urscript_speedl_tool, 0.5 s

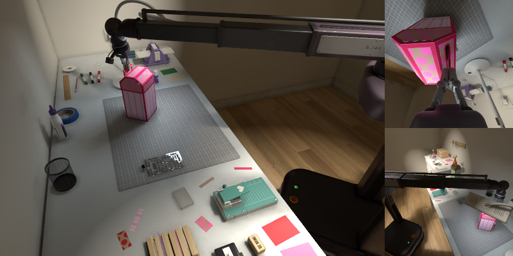R -296 524 1080, 7 98 19, -95 0 32, 0. Camera 777, 0 63 77, 100 0 0

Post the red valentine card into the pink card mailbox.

speedl(in_tool([0.000, 0.000, 0.000, 0.00, 0.00, 0.00]), a=5)
rq_move(55)
